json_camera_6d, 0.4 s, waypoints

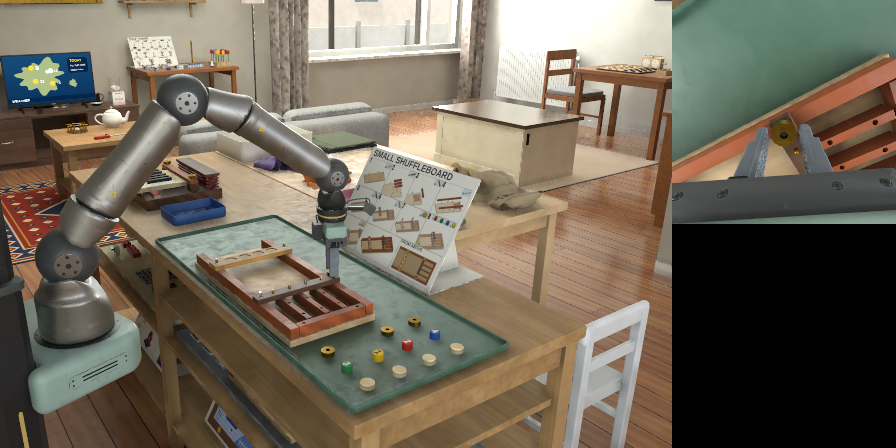R -9 102 1525, 0 94 34, 19 33 -92, 33. Base. Camera 693, 0 -94 -34
{"arm": {"position": [-0.009, 0.102, 1.525], "rotation": [0.982, -0.065, 0.177, 0.188, 0.334, -0.924], "gripper": 0.033}, "base": [0.000, 0.000, 0.000]}

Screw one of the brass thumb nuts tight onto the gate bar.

{"arm": {"position": [-0.009, 0.102, 1.525], "rotation": [0.520, -0.292, 0.803, 0.854, 0.180, -0.488], "gripper": 0.033}, "base": [0.000, 0.000, 0.000]}
